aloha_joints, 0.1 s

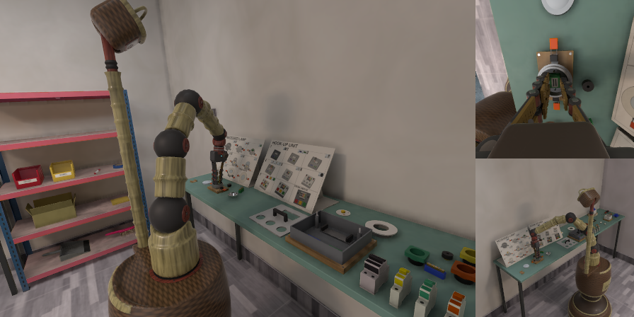R joints -41 19 23 79 6 66 -51, 469 421 54, -15 0 -99, 99 -1 -15, 20. Torso joints 43. Base. Camera -177 -697 484, 57 79 -23, 80 -60 -7
[-0.720, 0.335, 0.393, 1.371, 0.109, 1.147, -0.888, 0.15, 0.043, 0.000, 0.000, 0.000]

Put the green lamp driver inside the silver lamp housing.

[-0.720, 0.336, 0.398, 1.375, 0.110, 1.137, -0.890, 0.12, 0.043, 0.000, 0.000, 0.000]
